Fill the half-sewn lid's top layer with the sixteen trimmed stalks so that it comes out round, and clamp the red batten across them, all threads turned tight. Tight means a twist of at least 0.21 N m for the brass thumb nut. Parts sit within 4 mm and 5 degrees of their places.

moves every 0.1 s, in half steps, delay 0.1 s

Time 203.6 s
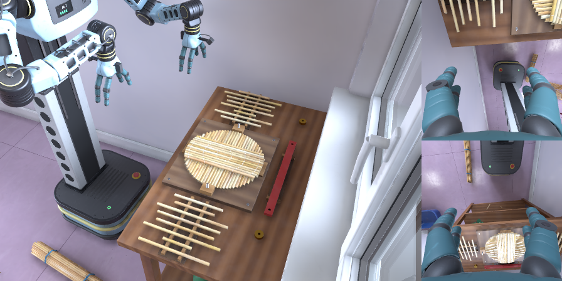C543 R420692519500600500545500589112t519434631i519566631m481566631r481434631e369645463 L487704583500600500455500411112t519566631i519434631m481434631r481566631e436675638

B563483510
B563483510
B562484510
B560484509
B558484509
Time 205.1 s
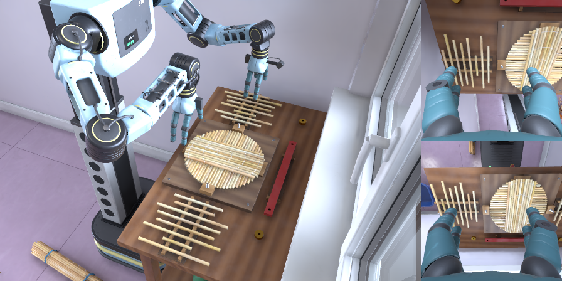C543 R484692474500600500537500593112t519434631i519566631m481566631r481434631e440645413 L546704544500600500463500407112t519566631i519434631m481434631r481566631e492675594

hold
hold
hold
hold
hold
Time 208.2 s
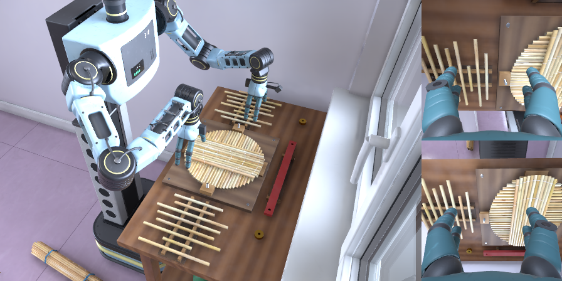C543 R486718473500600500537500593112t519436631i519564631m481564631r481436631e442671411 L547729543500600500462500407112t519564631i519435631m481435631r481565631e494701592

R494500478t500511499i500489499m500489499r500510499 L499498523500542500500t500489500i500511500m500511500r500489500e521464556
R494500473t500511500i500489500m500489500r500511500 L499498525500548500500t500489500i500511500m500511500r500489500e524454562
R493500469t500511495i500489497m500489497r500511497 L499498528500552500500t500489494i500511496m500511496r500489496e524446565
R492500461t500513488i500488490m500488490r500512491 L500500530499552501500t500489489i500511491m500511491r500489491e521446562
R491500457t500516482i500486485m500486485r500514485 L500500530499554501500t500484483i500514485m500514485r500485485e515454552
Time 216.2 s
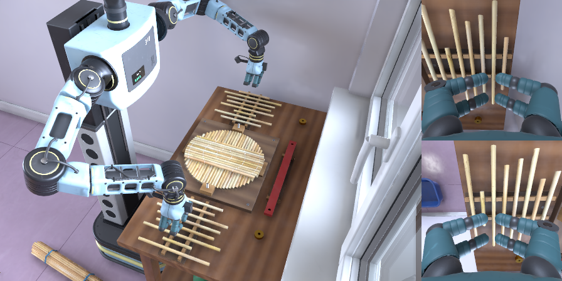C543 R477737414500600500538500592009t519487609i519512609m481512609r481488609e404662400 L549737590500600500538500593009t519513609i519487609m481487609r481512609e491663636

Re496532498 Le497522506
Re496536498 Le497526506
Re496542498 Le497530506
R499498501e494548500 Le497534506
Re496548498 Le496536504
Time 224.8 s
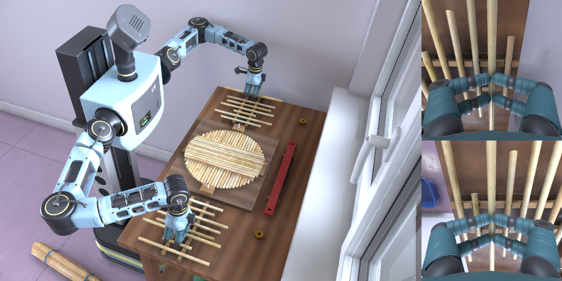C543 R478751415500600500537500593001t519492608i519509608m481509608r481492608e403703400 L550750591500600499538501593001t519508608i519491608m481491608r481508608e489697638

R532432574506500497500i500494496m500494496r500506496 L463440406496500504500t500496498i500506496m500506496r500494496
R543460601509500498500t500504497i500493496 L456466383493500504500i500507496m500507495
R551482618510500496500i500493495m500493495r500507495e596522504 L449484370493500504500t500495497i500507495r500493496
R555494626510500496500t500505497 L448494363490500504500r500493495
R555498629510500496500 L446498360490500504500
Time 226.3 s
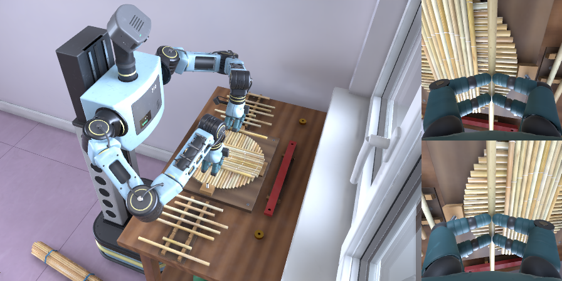C543 R507743478505599515537484592001t519492609i519509608m481509608r481492608e455713415 L524743521494599485537516591001t519508609i519491608m481491608r481508608e519715601

R507544526 L486546470496500501500
R502530511 L492532485
hold
hold
hold
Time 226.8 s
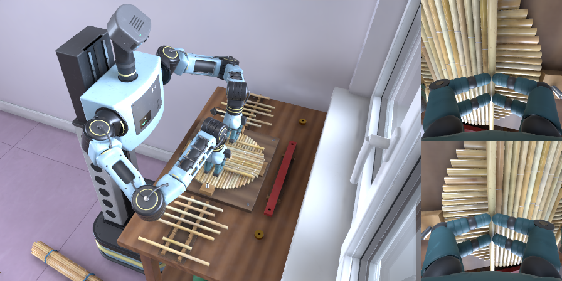C543 R508750483507598516537483591001t519492609i519509608m481509608r481492608e457717418 L522750515493598483537518591001t519508609i519491608m481491608r481508608e519719597

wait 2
R500508503 L497508500
R501516504 L497518497
R501520504 L496522496
R500518503 L496520496
R499514501 L497514497
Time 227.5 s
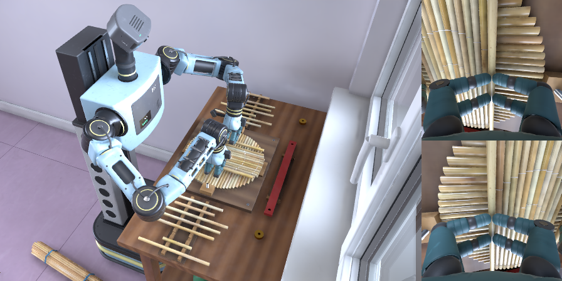C543 R509752483507598516537483591001t519492609i519509608m481509608r481492608e457718418 L522752515493598483537518591001t519508609i519491608m481491608r481508608e519720597

Rt500503497i500494496m500494496r500505497 Lt500496498i500506496m500506496r500495497
R499504501t500501499i500498499m500498499r500502499 Lt500499499i500502499m500502499r500498499
Rt500499500i500501500m500501500r500499500 Lt500501500i500499500m500499500r500501500
Rt500497500i500504500m500504500r500497500 Lt500504500i500496500m500496500r500503500
Rt500497500
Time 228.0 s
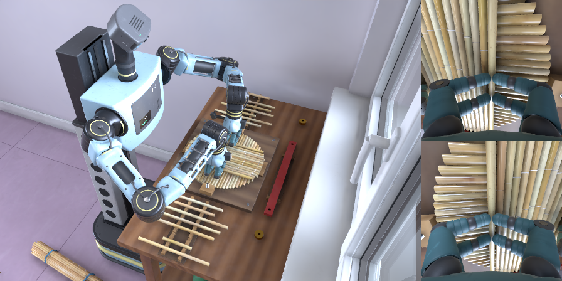C543 R509754483507598516537482591001t519491609i519509608m481509608r481491608e456718419 L521754515493598483537518591001t519509609i519491609m481491608r481509608e519721597

Li500497500m500497500
R499498501
R497494500 L499494501
R497488500i500502501 L499488501
R496476496t500499500i500501501 L498478504
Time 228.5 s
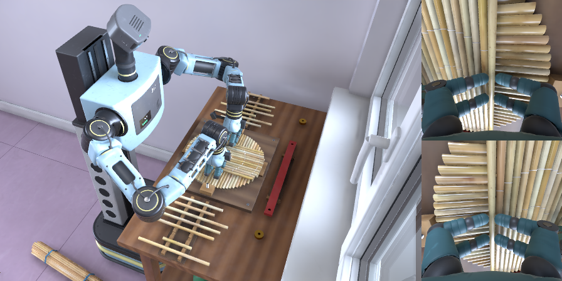C543 R509754483507598516537482591007t519489609i519512608m481512608r481489608e456718419 L521754515493598483537518591008t519512609i519488608m481488608r481511608e519721597

R495462491i500500501m500500501 L501468507r500501500
R488442478r500499501 L504450516501500499500
R481430461499500501500 L509436527
R466438430494500503500 L517438555506500497500i500499501m500499501e501450540
R454458404490500504500e442466448 L527452583510500496500e490446563
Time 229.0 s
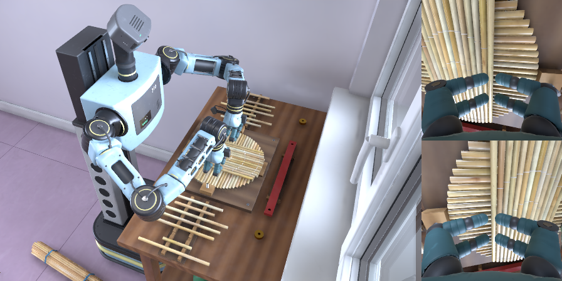C543 R508746481507598516537483591009t519488609i519512609m481512609r481488609e456715417 L522747517493598483537518591008t519512609i519488608m481488608r481512609e519718598

R446478384487500506500e421454437 L535470606512500495500
R441490375487500506500e408454438 L538484619514500495500
R437496371485500508500 L540492624514500495500
R435498370487500506500 L542498627516500494500
R435500370485500508500 L541502625516500494500
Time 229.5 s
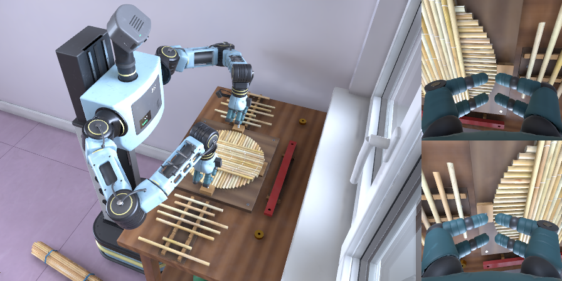C543 R498741460504599509537490592009t519488609i519512609m481512609r481488609e442708406 L529741535496599490537511592009t519512609i519487609m481487609r481512609e515710612

R438504373487500506500 L538508622516500494500
R448518393487500506500 L531522599514500495500
R458534419 L522536575
R474542448493500504500 L513540545
R484540471 L506538522504500499500
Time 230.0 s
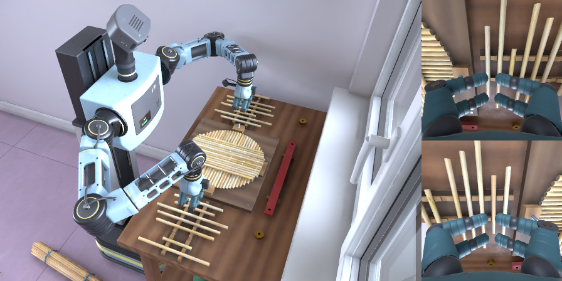C543 R488743438501600502537498593009t519488609i519512609m481512609r481488609e423705400 L536743556500600498538502593009t519512609i519487609m481487609r481512609e506706625

R492528488 L502524509
hold
R497506500 L499504501
hold
hold
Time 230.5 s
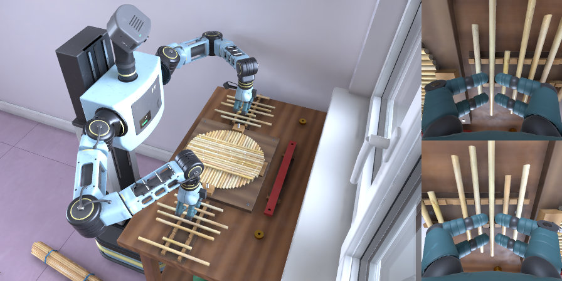C543 R486748434500600500537500593009t519488609i519512609m481512609r481488609e419706400 L537748559500600500538500593009t519512609i519487609m481487609r481512609e504707627

hold
R500522500 L499522501
R500542500 L499544501
R499554501 L499554501
R497550500 L499550501
R497540500 L499538501
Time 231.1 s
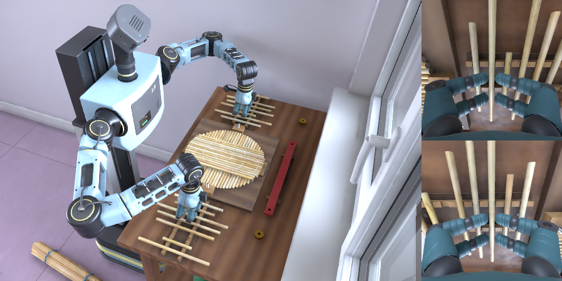C543 R487753434500600500537500593009t519488609i519512609m481512609r481488609e419707400 L537753559500600500538500593009t519512609i519487609m481487609r481512609e503708627

R497528500t500505500i500495500m500495500r500505500 L499528501t500495500i500505500m500505500r500496500
R497518500 L499518501
R499510501i500495500m500495500r500505500 Lt500495500i500505500m500505500r500496501
R499506501t500501501i500499500m500499500r500501500 L497506500t500501500i500500499m500501500r500495500
Rt500501498i500497497m500497497r500503497 L499504499t500499499i500502498m500502498r500498499
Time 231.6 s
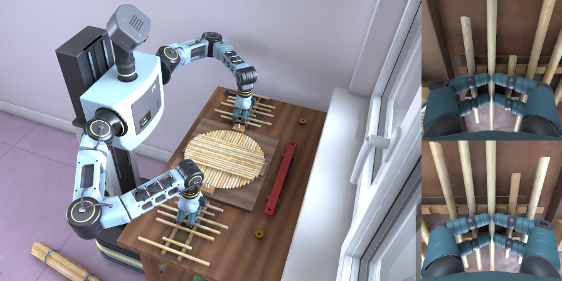C543 R486758434500600500537500593001t519491609i519509609m481509609r481491610e418709400 L537758559500600500538500593002t519508609i519491609m481491609r481509609e503709628

R499502501t500502498i500496497m500496497r500504496 L499500499t500498498i500504497m500504497r500497497
R499494501r500504497 L499494499
R499482501i500497498 L499484501
R499466501 L499472501
R499438501 L499448501t500497499i500504498m500504498r500497498
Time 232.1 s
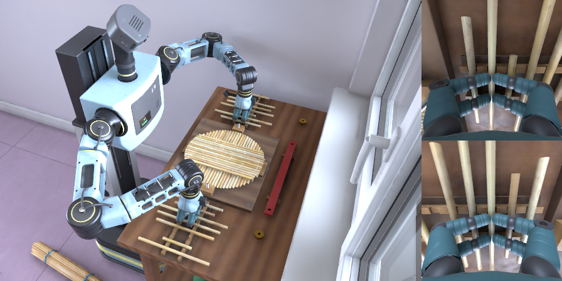C543 R486758434500600500537500593001t519491608i519508608m481508608r481491608e418709400 L537758559500600500538500593001t519508608i519491608m481491608r481508608e503709627

R501414507t500503498i500495497m500495497r500505497 L494428497t500497498m500505497r500496497
R515410535503500497500r500506497e541480503 L490414477497500500500t500496498i500505497r500495497e524484481
R531422567507500496500i500494496m500494496r500506496e568486509 L481414450494500503500t500496497i500506496m500506496r500495496
R546448601512500495500t500504497m500493495r500507495 L471436418490500504500
R555472623514500495500i500493496 L461462392487500506500t500495497i500507495m500507495r500493495
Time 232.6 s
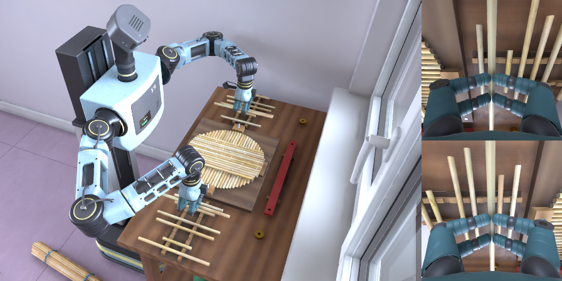C543 R488744438501600501538499593001t519491608i519508608m481508609r481492609e423706400 L536745557500600499537501593001t519508609i519491609m481492609r481508608e505706625

R560488634514500495500t500505497i500493495m500492494r500508494 L455484376485500508500
R561496639516500494500 L452494368483500508500
R563500640516500494500 L451502366483500508500
R560506637517500492500 L452510370481500506500
R551526618513500494500 L458528392486500505500
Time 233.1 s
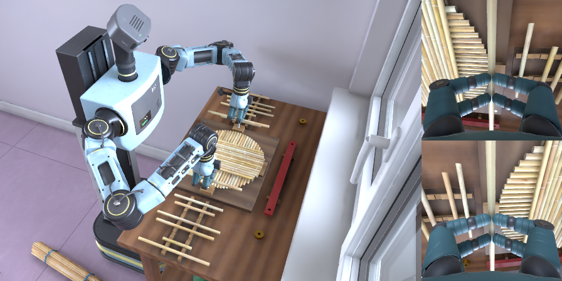C543 R500741462504599510537490592001t519492608i519508609m481508609r481492609e444708407 L528741534496599490537511592001t519508609i519491609m481491609r481508608e516710610

R538546592510500493500 L470544419490500504500
R523552561 L480550451
R513548535 L489544473496500501500
R505532514 L492530488
R500518506501500499500
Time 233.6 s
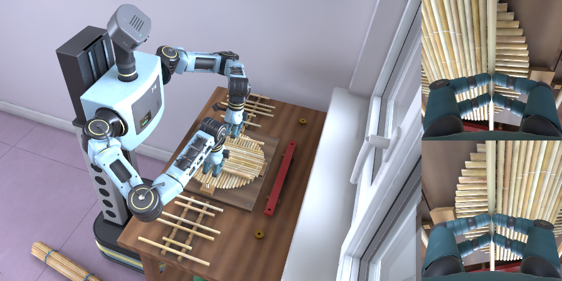C543 R507747480506599516537483591001t519492608i519508609m481508609r481492609e455713415 L523748519493599484537517591001t519508609i519491609m481491609r481508608e519716600

hold
hold
hold
hold
R500508503 L499508499
R501518504 L497518497
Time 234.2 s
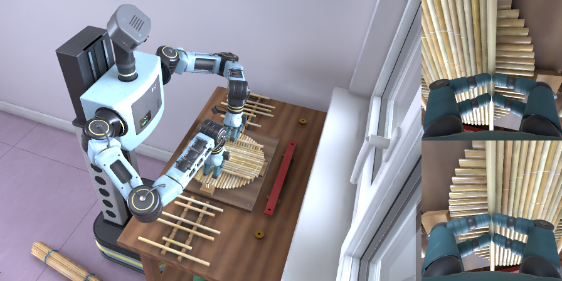C543 R507750480507598516537482591001t519492608i519508609m481508609r481492609e455714416 L523750518493598484537518591001t519508609i519491609m481491609r481508608e519717600

R501522504 L499522496
R500520503 L497520497
R499514501 L497514497
R499508501t500504497i500494496m500494495r500506496 Lt500496497i500506496m500506496r500494496
Rt500501499i500498499m500498499r500502499 Lt500499499i500502499m500502499r500498499
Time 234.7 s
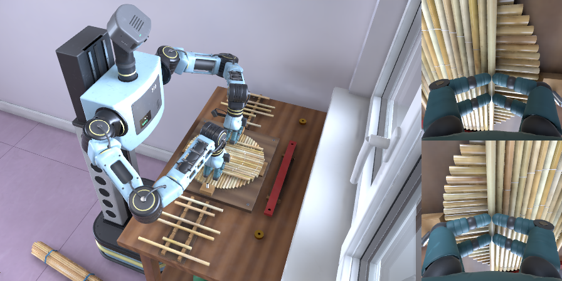C543 R508753481507598516537482591001t519492608i519508609m481508609r481492609e455716416 L523753517493598484537518591001t519508609i519491609m481491609r481508608e519718600

Rt500499500i500501500m500501500r500499500 Lt500501500i500499500m500499500r500501500
Rt500497500i500504500m500504500r500496500 Lt500504500i500496500m500497500r500504500
Rt500497500 Lm500496500
Ri500503500m500503500 Li500497500m500497500
R497498500r500499500 L499498501
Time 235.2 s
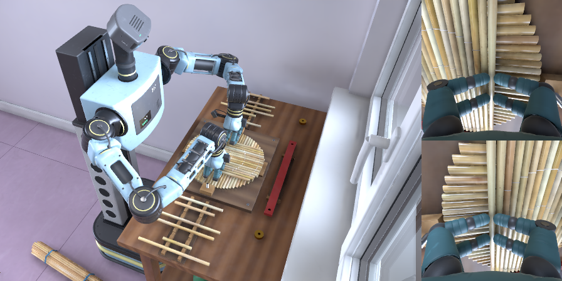C543 R508754481507598516537482591005t519489608i519511608m481511608r481489609e455716416 L522754517493598484537518591006t519511609i519489609m481489609r481511608e519718600

R497492500e500492497 L499494501
R496484498e502486496 L499490501
R496470496 L500482503
R493456490t500499500 L501472504
R486438470r500499500 L502456509
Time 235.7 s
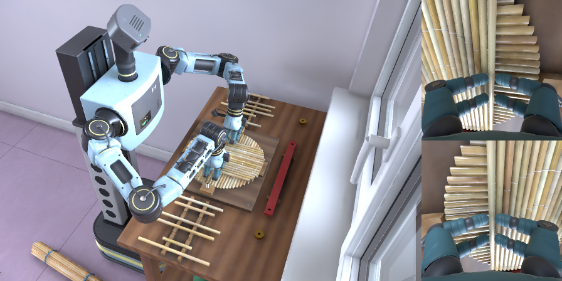C543 R508752481507598516537482591007t519488608i519512608m481512608r481488609e455714416 L522753517493598484537518591008t519512609i519488609m481488609r481512609e519718600

R474430442499500501500 L505444517
R459442410496500501500i500501501 L512442540501500499500e499464525
R446464384493500504500t500500501 L521446565506500497500e491462543
R440484368491500505500 L530462589507500496500
R436494361491500505500 L536478605510500496500
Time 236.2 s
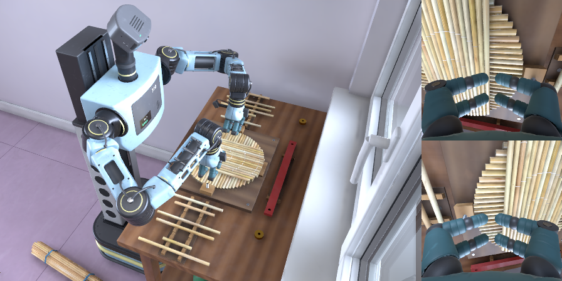C543 R503741469507599515537484591009t519487609i519512609m481512608r481487609e448709409 L524744522494599484537517591008t519512609i519488609m481488609r481512609e519713603

R434498357490500504500 L537490612510500496500
R434498357488500505500 L538496616513500496500
R433498355488500505500 L538498616512500495500
R433500355488500505500 L538498616512500495500
R433500355488500505500 L538500616512500495500
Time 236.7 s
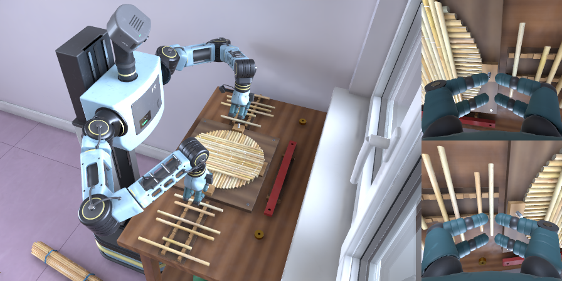C543 R491741443504599509537490592009t519487609i519513609m481512608r481487609e425706401 L532741543496599490537511592008t519512609i519488609m481488609r481512609e511708618

R433500355488500505500 L538500616513500496500
R433500355490500507500 L539504614513500496500
R433502358490500507500 L537512607512500495500
R442516377491500505500 L529524585510500496500
R452532400491500502500 L518536559
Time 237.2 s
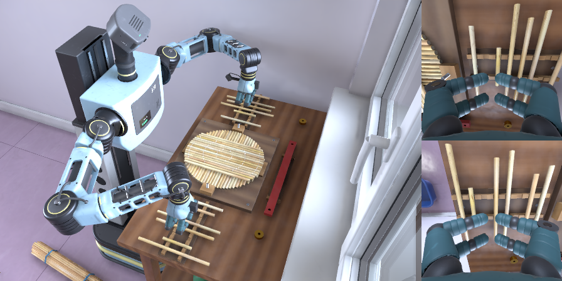C543 R479741415502600504538496593009t519487609i519513609m481512608r481487609e405701399 L539741564499600497538504593008t519512609i519488609m481488609r481512609e501703630

R468542435 L511538533
R482542462 L505534517
R489530483 L501522507
hold
R496506498
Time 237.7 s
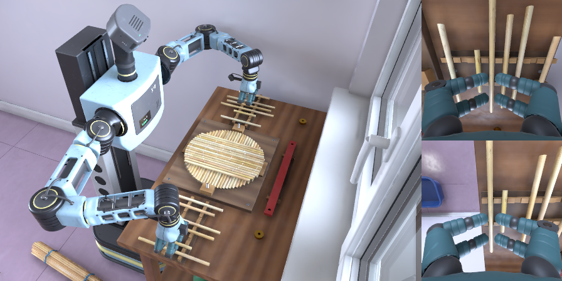C543 R474747402500600501538499593009t519487609i519513609m481512608r481487609e397699401 L542748572500600500537500593008t519512609i519488609m481488609r481512609e497702633

hold
hold
R499522501 L499522499
R499544501 L499542499
R499554501 L497554500
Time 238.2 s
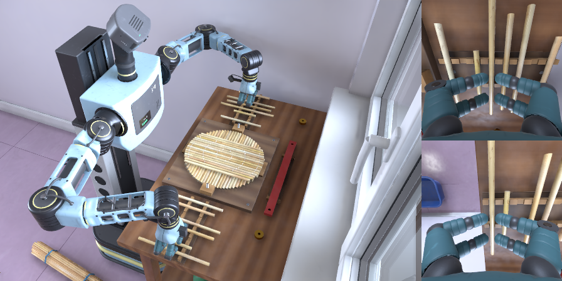C543 R473749402500600500538500593009t519487609i519513609m481512608r481487609e397699401 L542750572500600500537500593008t519512609i519488609m481488609r481512609e497702633

R499550501 L497550500
R499538501 L499538501
R499528501500500500500t500505500i500495500m500496501r500505500 L499528501t500495500i500505500m500505500r500496500
R499518501 L499518501
R499512501t500505499i500495499m500495500r500505500 Lt500495500r500496500
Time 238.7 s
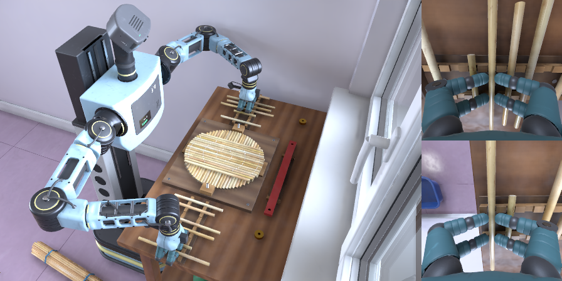C543 R473758402500600500538500593005t519490610i519511609m481511609r481489609e397700401 L542758572500600500537500593004t519510609i519489609m481490609r481511608e496704633

Rt500500499i500499500m500500499r500505500 L499506501t500501500i500499500m500499500
Rt500502498i500498498m500498498r500502498 Lt500499499i500503498m500503498r500498499
R499500499t500503498i500496497m500496497r500503497 L499502501t500498498i500504497m500504497r500497498
R500494500 L497496500i500504498
R500482500 L499490501
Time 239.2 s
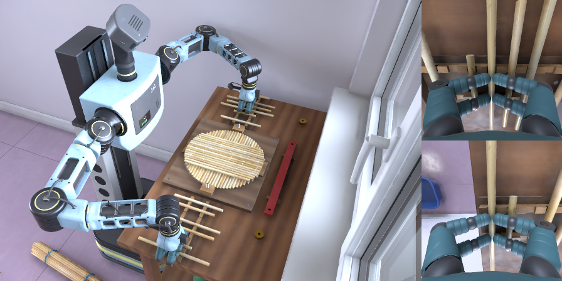C543 R473758402500600500538500593001t519492608i519509608m481509608r481492608e397700401 L542758572500600500538500593001t519508608i519491608m481491608r481509608e496704633

R499468501 L499482501
R499442501i500495498m500496498r500503498 L499468501r500497498
R498420507t500503498i500495497m500495497r500504497 L497454500
R513412532501500499500 L497434497t500497498i500505497m500505497r500496497
R525418563504500499500t500504497i500494495m500494496r500505496 L495420491
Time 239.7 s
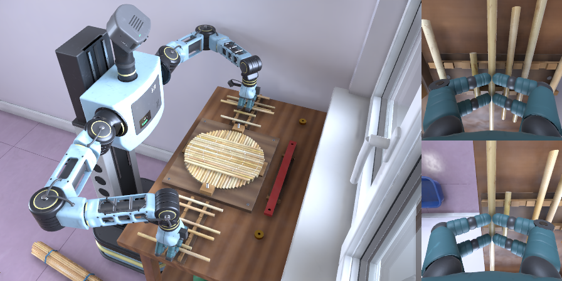C543 R473750402500600500538500593001t519492609i519509609m481509609r481492608e397699401 L542754572500600500538500593001t519508608i519491608m481492608r481509608e496703633

R541442595506500497500e560512489 L487422468497500500500t500496497i500506496m500506496r500495496
R551468618509500498500t500505497i500492495m500493495r500507496e574516489 L477436442494500503500r500494495
R555488631509500498500 L469458415493500504500t500495497i500507495m500507495r500493495
R557496637510500496500 L462478399490500504500e555520447
R559498639510500496500 L460490391488500505500e554524446
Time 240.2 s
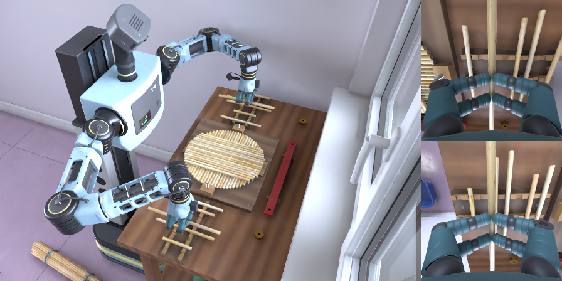C543 R482741421502600504538496592001t519492609i519509609m481509609r481492608e407701399 L539741563499600497537503593001t519508608i519492608m481492608r481509608e501704630

R560500640510500496500 L457496388488500505500e554522440
R560500640510500496500t500505496i500492494m500492494r500507495 L457498388488500505500
R559500641510500496500 L457500388488500505500
R559500641512500495500 L457500388487500504500
R559500641512500495500 L457502388487502504500
